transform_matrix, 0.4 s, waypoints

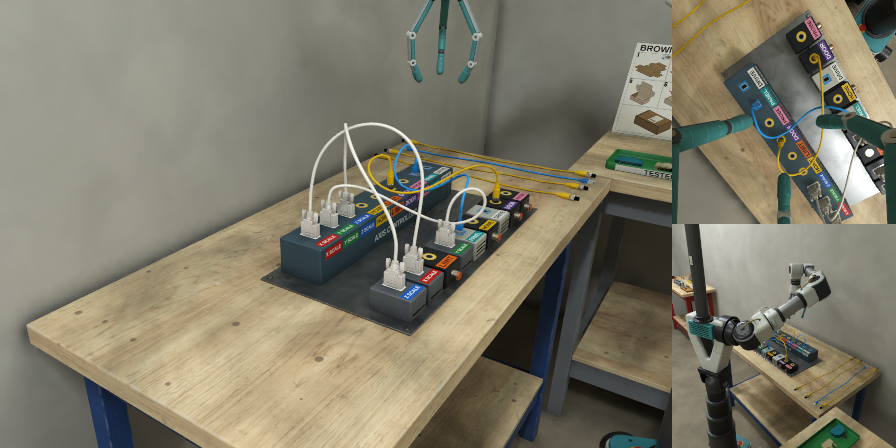R 575 -200 310, 0 -3 -100, -6 100 -3, 79, tips 0 -46 200, 40 23 200, -40 23 200. Base. Camera 532 1034 532, 18 -89 -41, -98 -20 0
matrix: -0.998 -0.065 0.003 0.575 -0.065 0.997 -0.033 -0.200 -0.001 -0.033 -0.999 0.310; gripper: 0.079; thumb: 0.000 -0.046 0.200; index: 0.040 0.023 0.200; middle: -0.040 0.023 0.200
base: 0.000 0.000 0.000

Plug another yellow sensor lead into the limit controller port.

matrix: -0.998 -0.065 0.003 0.575 -0.065 0.997 -0.034 -0.198 -0.001 -0.034 -0.999 0.310; gripper: 0.080; middle: -0.041 0.023 0.200
base: -0.012 -0.029 0.026
